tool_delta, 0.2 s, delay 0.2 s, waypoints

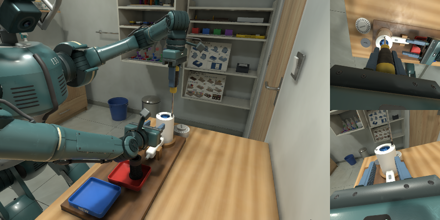R -24 352 613, 36 17 92, 93 1 -36, 46. L 40 217 698, 0 100 -1, -45 -1 -89, 29. Base. Camera 508, 1 43 90, 100 -3 0

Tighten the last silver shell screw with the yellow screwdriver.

R499500500 L500500492500500525490 B500500500
